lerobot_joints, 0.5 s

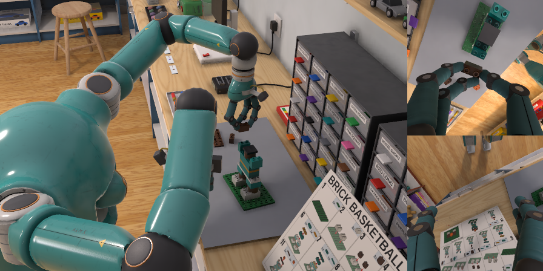R joints 124 63 -60 120 118 -101 6, 366 -102 278, 0 1 -100, 9 100 1, 126, tips 0 -75 146, 12 74 147, -12 74 147. L joints 101 95 -61 113 -74 95 -88, 443 333 200, 0 0 -100, -68 -73 0, 11, tips 0 15 143, 12 -25 147, -12 0 140. Torso joints 403. Base. Camera 446 -827 955, -8 82 -57, 100 9 -1
{"right_j1.pos": 123.7, "right_j2.pos": 62.7, "right_j3.pos": -59.9, "right_j4.pos": 119.9, "right_j5.pos": 117.7, "right_j6.pos": -101.3, "right_j7.pos": 5.6, "right_grip.pos": 100, "right_thumb_x.pos": 0.0, "right_thumb_y.pos": -74.9, "right_thumb_z.pos": 145.6, "right_index_x.pos": 11.5, "right_index_y.pos": 73.6, "right_index_z.pos": 146.7, "right_middle_x.pos": -11.5, "right_middle_y.pos": 73.6, "right_middle_z.pos": 146.7, "left_j1.pos": 101.0, "left_j2.pos": 94.6, "left_j3.pos": -61.5, "left_j4.pos": 113.0, "left_j5.pos": -73.9, "left_j6.pos": 95.3, "left_j7.pos": -88.0, "left_grip.pos": 8, "left_thumb_x.pos": 0.0, "left_thumb_y.pos": 15.2, "left_thumb_z.pos": 143.4, "left_index_x.pos": 11.5, "left_index_y.pos": -25.3, "left_index_z.pos": 147.4, "left_middle_x.pos": -11.5, "left_middle_y.pos": 0.1, "left_middle_z.pos": 139.5, "t1.pos": 403.1, "forward.pos": 0.0, "left.pos": 0.0, "turn_left.pos": 0.0}

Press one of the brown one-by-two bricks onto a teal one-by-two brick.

{"right_j1.pos": 123.7, "right_j2.pos": 62.7, "right_j3.pos": -59.8, "right_j4.pos": 120.0, "right_j5.pos": 117.7, "right_j6.pos": -101.3, "right_j7.pos": 5.6, "right_grip.pos": 100, "right_thumb_x.pos": 0.0, "right_thumb_y.pos": -74.9, "right_thumb_z.pos": 145.6, "right_index_x.pos": 11.5, "right_index_y.pos": 73.6, "right_index_z.pos": 146.8, "right_middle_x.pos": -11.5, "right_middle_y.pos": 73.6, "right_middle_z.pos": 146.8, "left_j1.pos": 100.4, "left_j2.pos": 91.0, "left_j3.pos": -61.6, "left_j4.pos": 112.5, "left_j5.pos": -75.8, "left_j6.pos": 95.0, "left_j7.pos": -91.3, "left_grip.pos": 0, "left_thumb_x.pos": 0.0, "left_thumb_y.pos": -4.4, "left_thumb_z.pos": 133.1, "left_index_x.pos": 11.5, "left_index_y.pos": 8.3, "left_index_z.pos": 133.3, "left_middle_x.pos": -11.5, "left_middle_y.pos": 1.5, "left_middle_z.pos": 138.9, "t1.pos": 403.1, "forward.pos": 0.0, "left.pos": 0.0, "turn_left.pos": 0.0}
